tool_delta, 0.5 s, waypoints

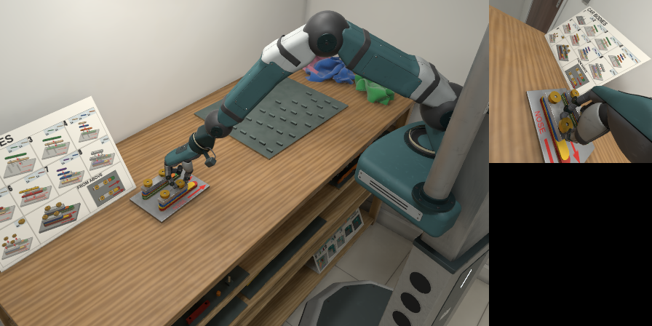R -162 858 939, 0 100 0, -99 0 12, 3, tips 2 34 124, 28 58 125, 7 45 69. Base. Camera 924, 2 64 77, 100 -3 0

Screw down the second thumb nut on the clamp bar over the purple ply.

R499500500500500500497t517509497i490491496m500500499 B500500500
